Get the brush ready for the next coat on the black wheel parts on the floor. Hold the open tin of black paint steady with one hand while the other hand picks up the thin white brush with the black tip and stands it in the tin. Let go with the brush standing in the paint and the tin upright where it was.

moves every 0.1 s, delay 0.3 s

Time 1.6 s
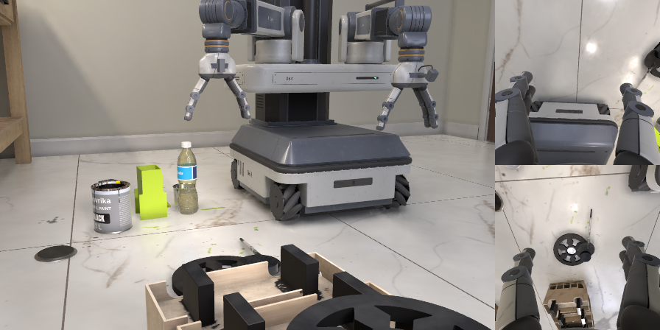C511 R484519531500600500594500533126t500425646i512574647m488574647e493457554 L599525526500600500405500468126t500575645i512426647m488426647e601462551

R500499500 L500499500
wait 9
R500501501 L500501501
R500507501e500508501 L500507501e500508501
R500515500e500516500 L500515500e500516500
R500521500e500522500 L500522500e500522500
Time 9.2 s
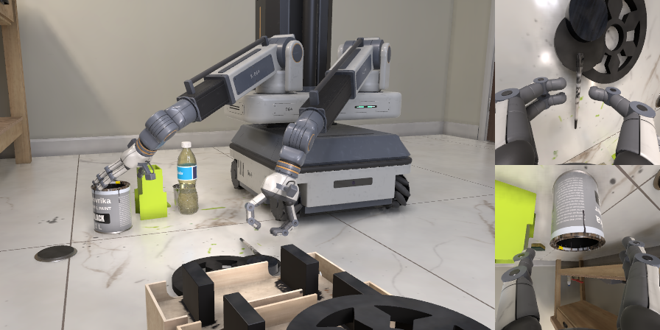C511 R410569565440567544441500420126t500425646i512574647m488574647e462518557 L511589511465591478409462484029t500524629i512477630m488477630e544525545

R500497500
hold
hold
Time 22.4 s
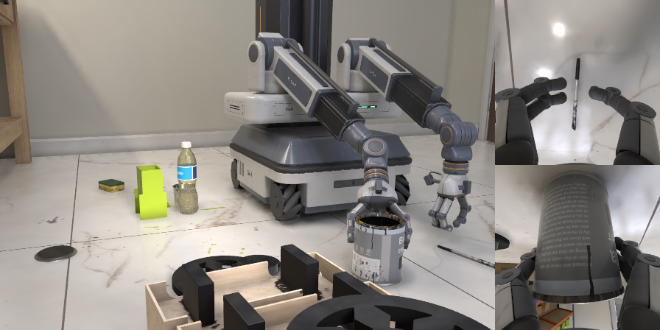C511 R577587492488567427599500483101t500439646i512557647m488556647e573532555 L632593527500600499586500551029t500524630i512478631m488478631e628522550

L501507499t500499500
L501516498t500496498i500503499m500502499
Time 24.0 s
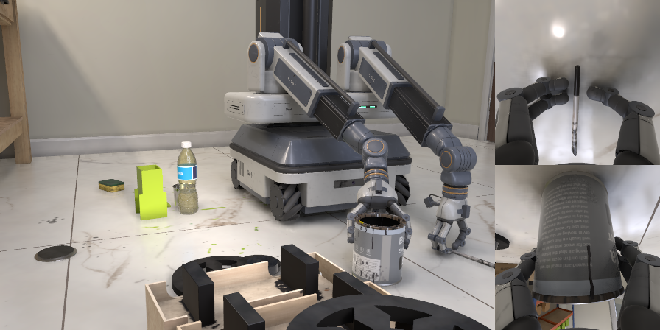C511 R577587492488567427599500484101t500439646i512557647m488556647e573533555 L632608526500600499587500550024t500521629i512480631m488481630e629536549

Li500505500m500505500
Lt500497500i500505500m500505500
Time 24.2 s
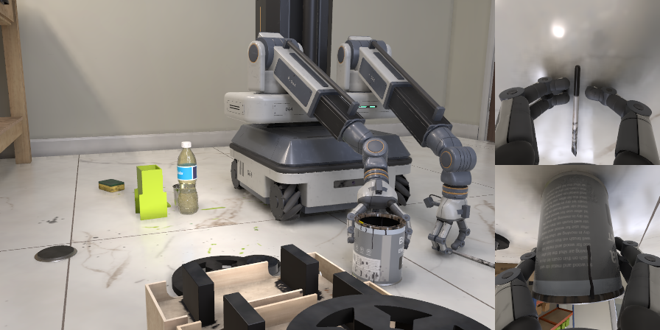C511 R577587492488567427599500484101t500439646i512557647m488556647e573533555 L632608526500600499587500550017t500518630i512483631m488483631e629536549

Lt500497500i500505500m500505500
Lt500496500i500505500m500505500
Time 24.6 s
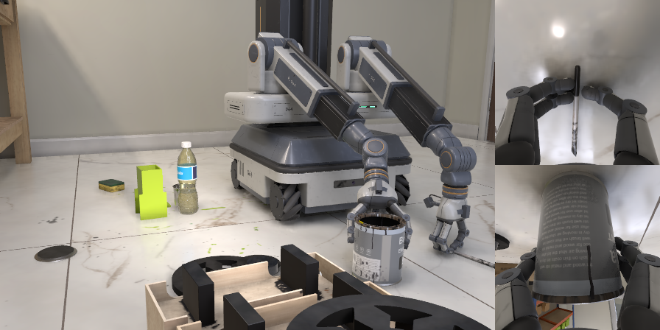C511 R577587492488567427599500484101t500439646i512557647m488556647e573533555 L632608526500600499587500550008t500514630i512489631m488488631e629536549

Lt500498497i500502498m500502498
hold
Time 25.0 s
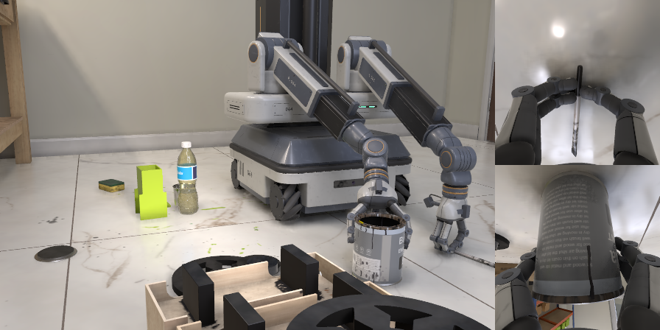C511 R577587492488567427599500484101t500439646i512557647m488556647e573533555 L632608526500600499587500550003t500512631i512492631m488492631e629535549

L497466499494499500500i500503499m500503499
L495459497492497501500t500496498i500504498m500504498
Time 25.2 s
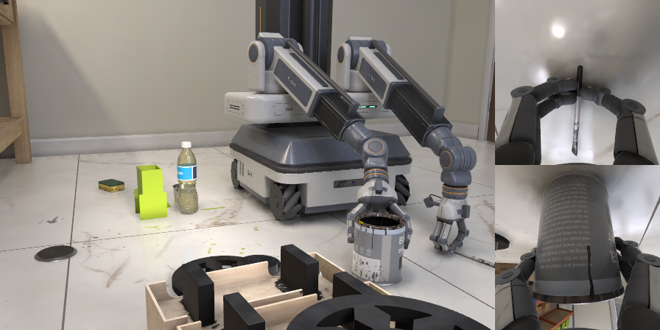C511 R577587492488567427599500484101t500439646i512557647m488556647e573533555 L632608526500600499587500550002t500512629i512492630m488492630e629536549

L494460496491493502500t500495498
L493466496491489504500t500494497i500505498m500505498
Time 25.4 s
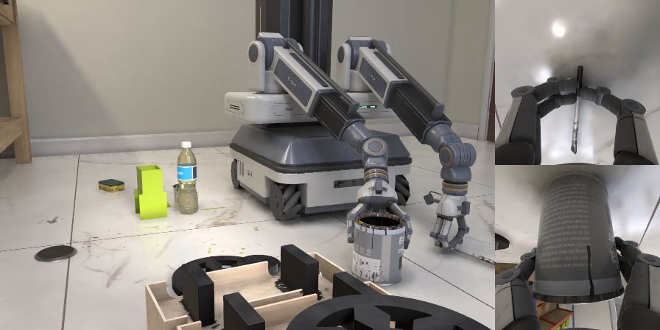C511 R577587492488567427599500484101t500439646i512557647m488556647e573533555 L632604526501600497587501550002t500511629i512493630m488492631e628532550

L493470495490487506500
L492472495490486507500t500493496i500506497m500506497
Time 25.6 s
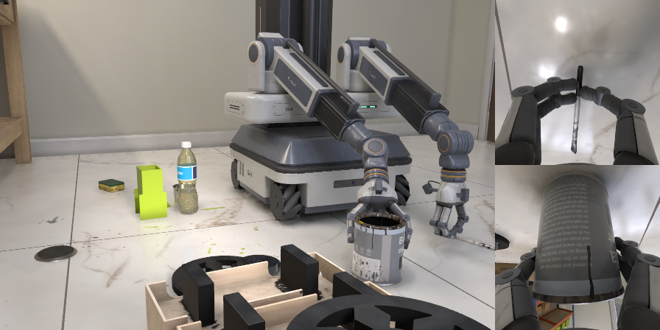C511 R577587492488567427599500484101t500439646i512557647m488556647e573533555 L631596526500600491586504551002t500511629i512493630m488492631e628525553

L491472494490486508500
L490472493491487509500
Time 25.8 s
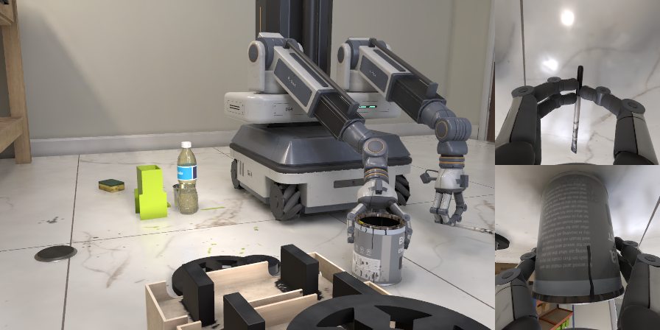C511 R577587492488567427599500484101t500439646i512557647m488556647e573533555 L630588524498599485581510557002t500511630i512493630m488492631e627519556

L489472492491487510500
L488473492491487511500
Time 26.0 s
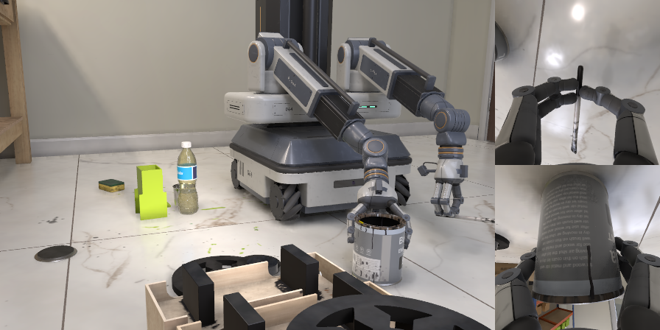C511 R577587492488567427599500484101t500439646i512557647m488556647e573533555 L628582523495597477574519564002t500511630i512493631m488492631e627514560

L487473491492488512500
L486473490493489512500
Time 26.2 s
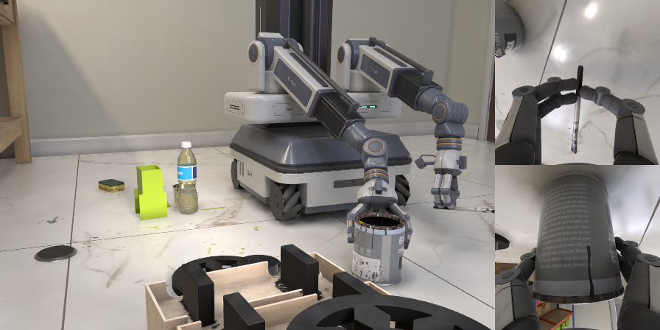C511 R577587492488567427599500484101t500439646i512557647m488556647e573533555 L626577522492595470566528570001t500511630i512493631m488492631e627511563

L484474490493489513500
L483474489493489514500
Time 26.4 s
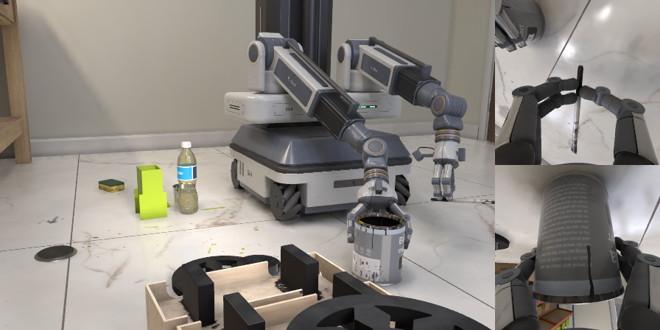C511 R577587492488567427599500484101t500439646i512557647m488556647e573533555 L623571520488592463556538574001t500511630i512493631m488492631e626507566

L483474488494490514500
L483475487495491515500
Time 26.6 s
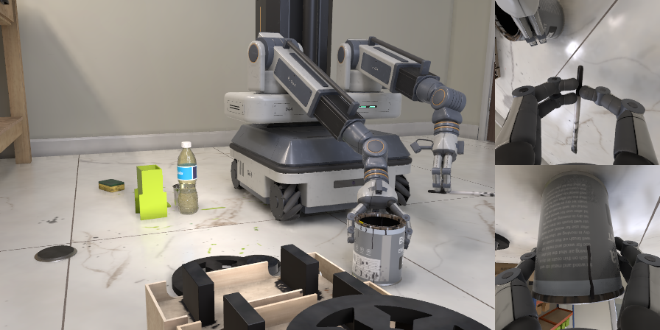C511 R577587492488567427599500484101t500439646i512557647m488556647e573533555 L621566518484589458548544576001t500511630i512493631m488492631e626504567

L482476487496491516500
L482476487497491516500
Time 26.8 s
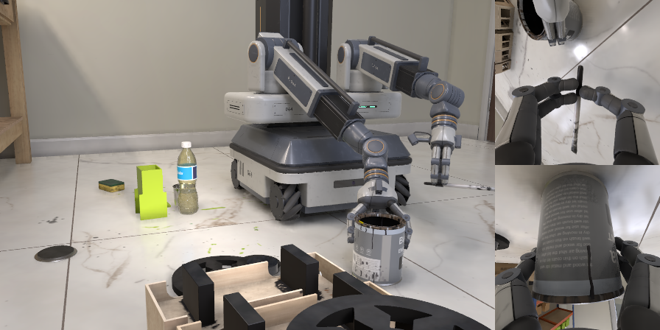C511 R577587492488567427599500484101t500439646i512557647m488556647e573533555 L617561515479585452537552577001t500511630i512493631m488492631e626502568

L481477486498492516500
L481478486498493517500
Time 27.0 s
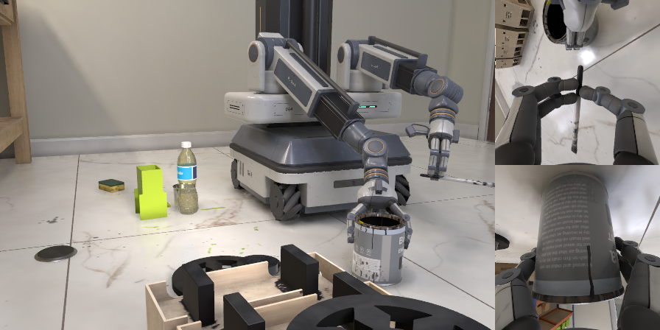C511 R577587492488567427599500484101t500439646i512557647m488556647e573533555 L612554512473580446522560577001t500511630i512493631m488492631e625500568

L480479486499494518500
L480480486500495518500
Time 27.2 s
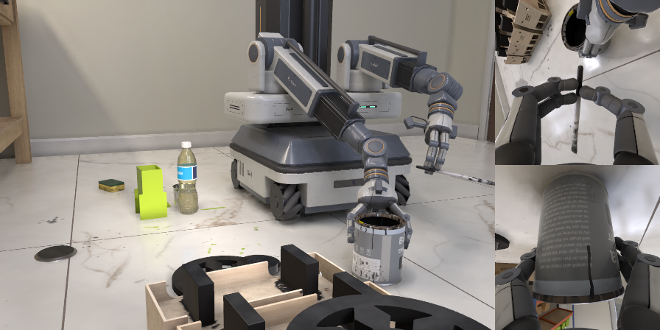C511 R577587492488567427599500484101t500439646i512557647m488556647e573533555 L608549509467575442510563577001t500511630i512493631m488492631e624498568

L480481485501495518500
L481483485502495518500
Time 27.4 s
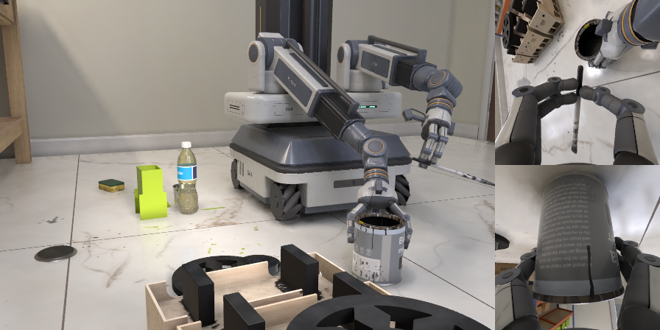C511 R577587492488567427599500484101t500439646i512557647m488556647e573533555 L604545506461570440497565576001t500511630i512493631m488492631e624497566

L481484486503496518500
L481484486503497518500
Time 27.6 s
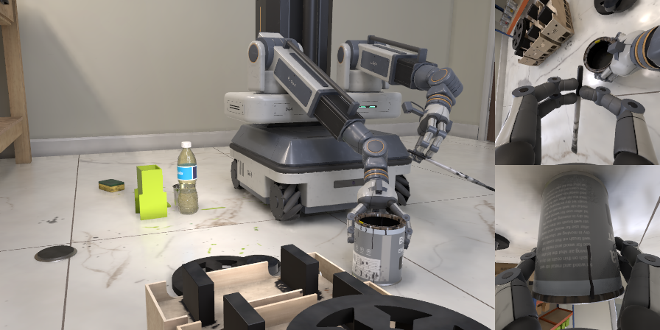C511 R577587492488567427599500484101t500439646i512557647m488556647e573533555 L600541503456566438488564576001t500511630i512493631m488492631e623496564

L481485486504498518500
L482487486505499517500
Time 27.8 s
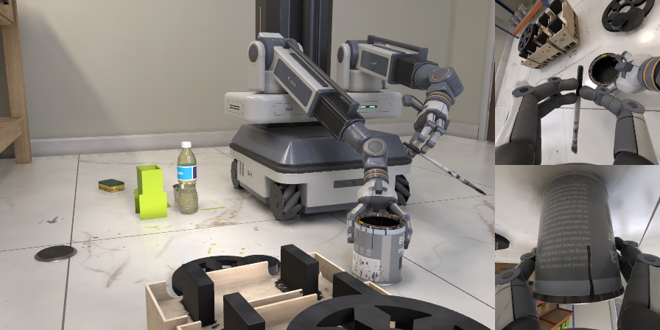C511 R577587492488567427599500484101t500439646i512557647m488556647e573533555 L595537499449559437474559576001t500511630i512493631m488492631e623496561

L483488487506499517500
L483489487507499517500
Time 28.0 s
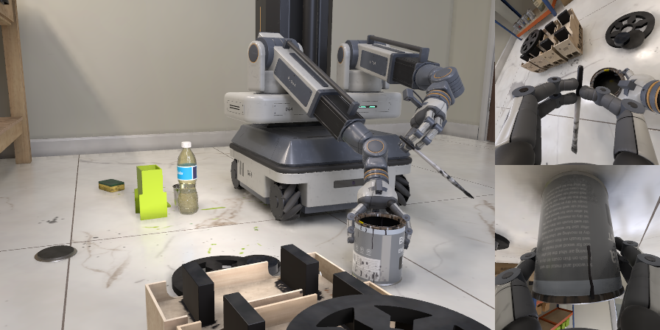C511 R577587492488567427599500484101t500439646i512557647m488556647e573533555 L591534496443553437465553577001t500511630i512493631m488492631e622496558

L483490488508500517500
L485492488508500516500
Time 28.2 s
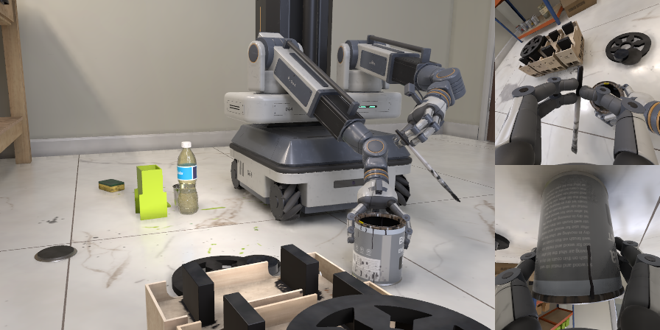C511 R577587492488567427599500484101t500439646i512557647m488556647e573533555 L586531493437548439458545579001t500511630i512493631m488492631e622497554

L486493488509500516500
L486494489509501516500
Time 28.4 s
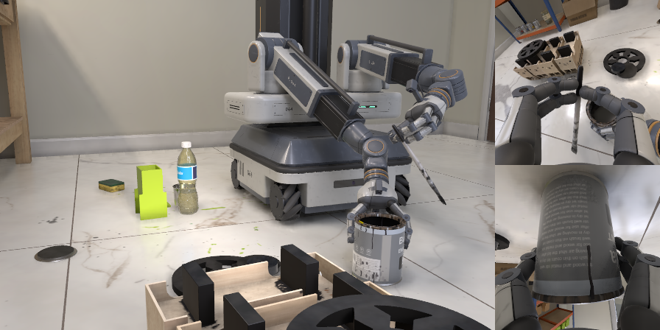C511 R577587492488567427599500484101t500439646i512557647m488556647e573533555 L584529491433544440453537580001t500511630i512493631m488492631e622498550

L487495490510502515500
L488496491511502515500
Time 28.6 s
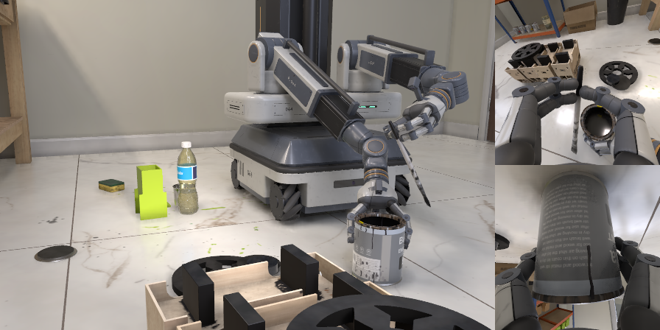C511 R577587492488567427599500484101t500439646i512557647m488556647e573533555 L580527488428539443449526582001t500511630i512493631m488492631e622499546

L490497492510502513500
L492498494507502510500
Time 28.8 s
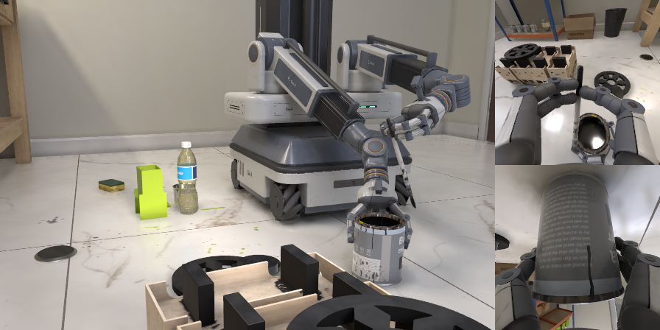C511 R577587492488567427599500484101t500439646i512557647m488556647e573533555 L576526485422533446447511584001t500511630i512493631m488492631e621501542

L495499497504501506500
hold
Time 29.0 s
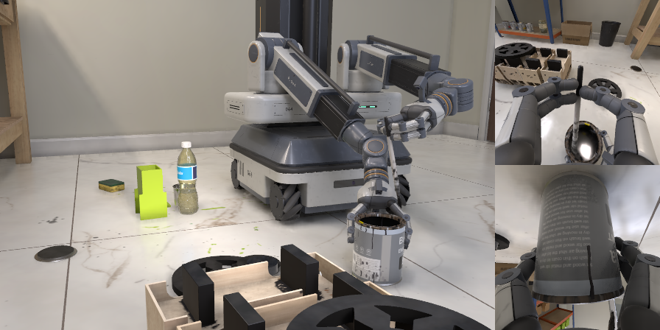C511 R577587492488567427599500484101t500439646i512557647m488556647e573533555 L574525483419530449447501585001t500511630i512493631m488492631e621502537

hold
L500498500500500500500
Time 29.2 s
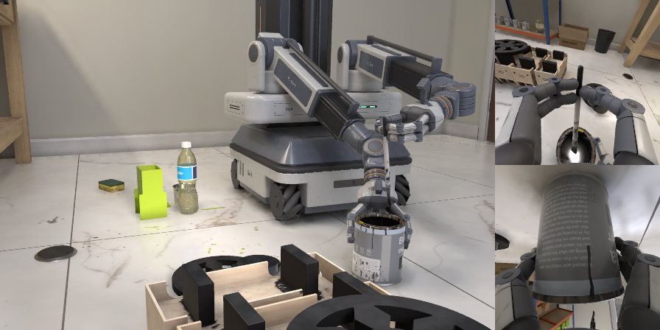C511 R577587492488567427599500484101t500439646i512557647m488556647e573533555 L572525482416525452449490585001t500511630i512493631m488492631e621504534

hold
hold
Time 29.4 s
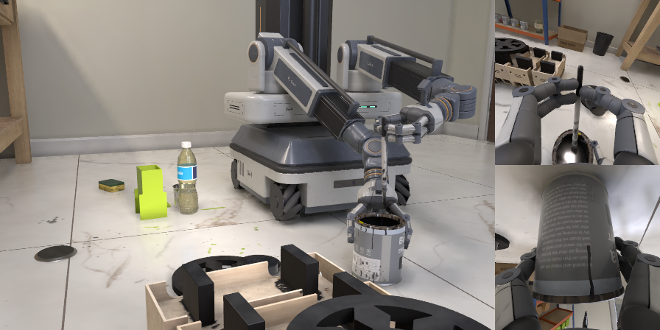C511 R577587492488567427599500484101t500439646i512557647m488556647e573533555 L571525481415523453450486585001t500511630i512493631m488492631e621505534

L499510500
L499523499501500500500
L499535499
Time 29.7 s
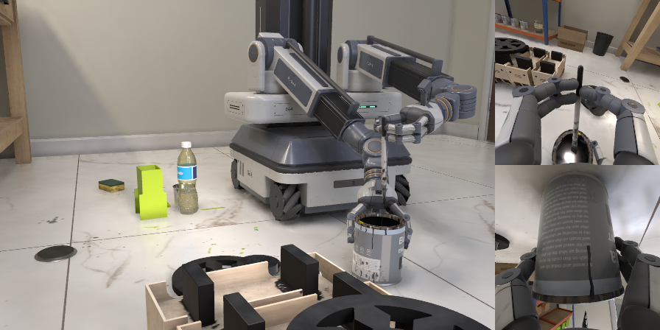C511 R577587492488567427599500484101t500439646i512557647m488556647e573533555 L571525481415523453450486585001t500511630i512493631m488492631e621505534

L498541499501500500500
L498544499
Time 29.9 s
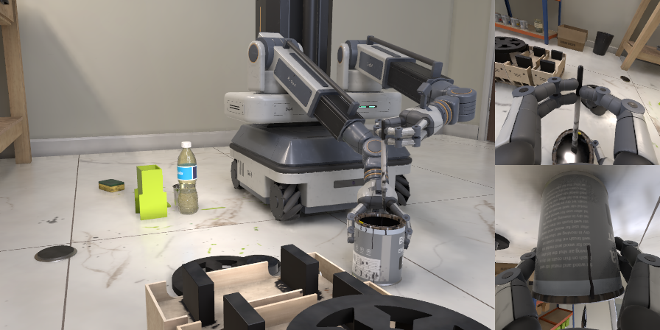C511 R577587492488567427599500484101t500439646i512557647m488556647e573533555 L571528481415524453450486585001t500511630i512493631m488492631e621506533

L499543499
L500538500
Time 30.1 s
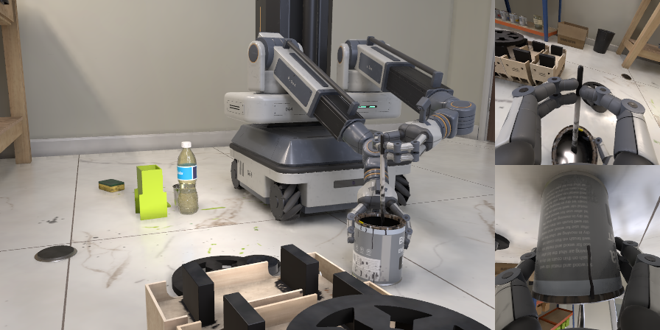C511 R577587492488567427599500484101t500439646i512557647m488556647e573533555 L570534481415524454450485585001t500511630i512493631m488492631e621513533

Rt500533499i500476500m500476500 L500532500
L500526500
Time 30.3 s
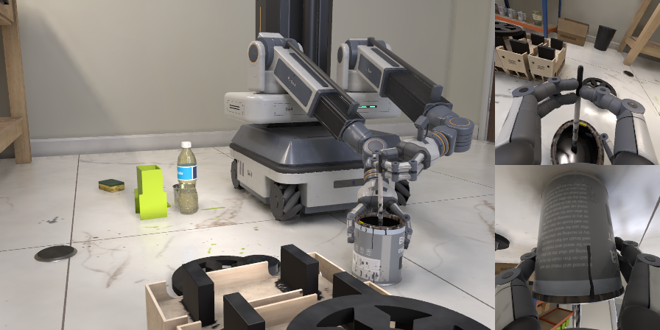C511 R577587492488567427599500484101t500439646i512557647m488556647e573532555 L570546480415524454450484585001t500511630i512493631m488492631e621521532

L500520500
L500514500
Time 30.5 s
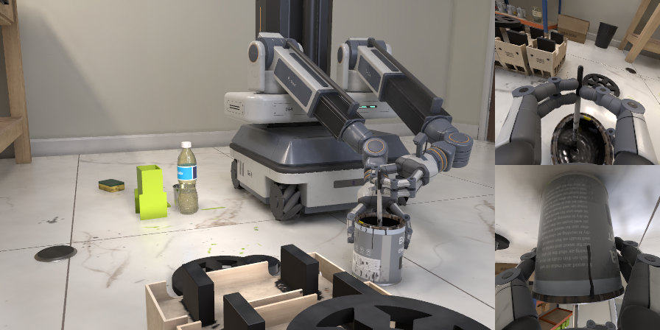C511 R577587492488567427599500484101t500439646i512557647m488556647e573532555 L570555480414524454450484585001t500511630i512493631m488492631e621529531

L500508500
hold
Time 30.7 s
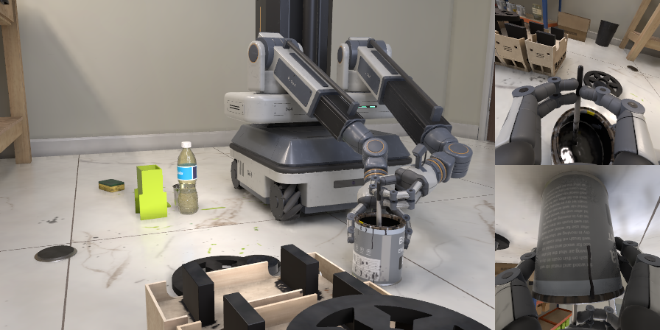C511 R577587492488567427599500483101t500439646i512557647m488556647e573533555 L570560480415524454450484585001t500511630i512493631m488492631e621534531

hold
hold
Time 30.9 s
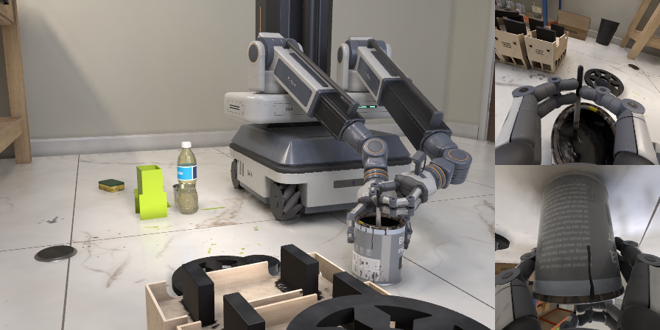C511 R577587492488567427599500483101t500439646i512557647m488556647e573533555 L570563480415524454450484585001t500511630i512493631m488492631e621537531

Lt500497498i500503498m500503498
Lt500499500i500501500m500501500
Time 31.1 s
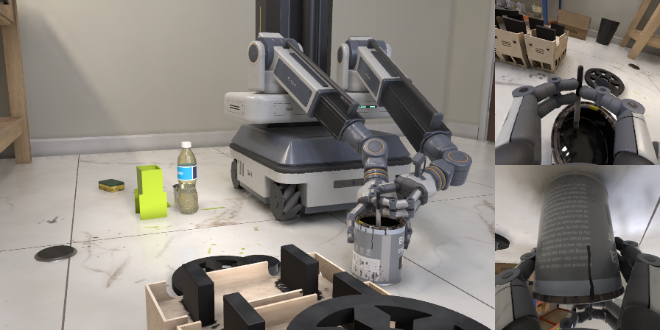C511 R577587492488567427599500483101t500439646i512557647m488556647e573533555 L570564480415524454450484585001t500511630i512493631m488492631e621538531

Lt500502500i500498500m500498500
Lt500503500i500497500m500497500
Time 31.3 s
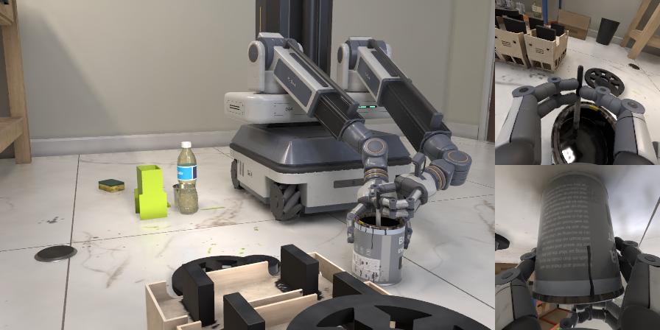C511 R577587492488567427599500483101t500439646i512557647m488556647e573533555 L570564480415524454450484585001t500511630i512493631m488492631e621538531

Lt500505500i500495500m500495500
Lt500511501i500487500m500488500
